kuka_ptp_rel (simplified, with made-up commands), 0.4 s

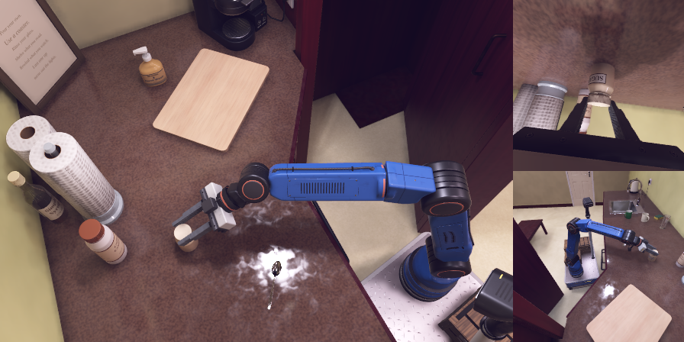R joints -52 15 77 35 36 -42, 755 690 1023, 22 83 -51, -97 26 0, 50. Camera 244 720 2155, 42 -25 -87, -59 -81 -5

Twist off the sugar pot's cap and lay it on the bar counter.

PTP_REL {A1 5.33, A2 5.97, A3 -8.98, A4 15.69, A5 21.59, A6 -24.26}
GRIP(39.8)
